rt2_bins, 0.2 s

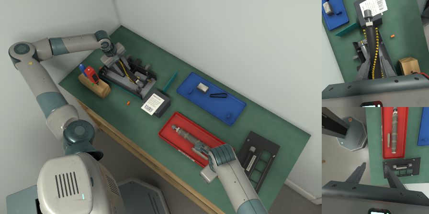R 503 -37 266, 0 0 -100, 94 33 0, 72. L 331 673 154, 20 -8 -98, -92 -36 -16, 41. Base. Camera 303 -175 1297, 10 43 -89, 93 -36 -7

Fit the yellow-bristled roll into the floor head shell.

0 128 128 128 128 128 128 111 115 138 115 122 128 152 193 128 128 128
